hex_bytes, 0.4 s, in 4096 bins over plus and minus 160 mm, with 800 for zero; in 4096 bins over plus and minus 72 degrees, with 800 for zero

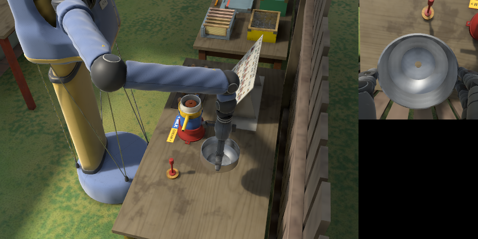R 127 1248 1066, -4 100 0, 19 1 98, 152, tips 0 -93 176, 15 88 178, -15 89 178. Base. Camera 1507, -3 71 71, 100 4 0

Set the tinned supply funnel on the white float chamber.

A40C1F6B47FD81C8010CD800800800800800800800800800800800800
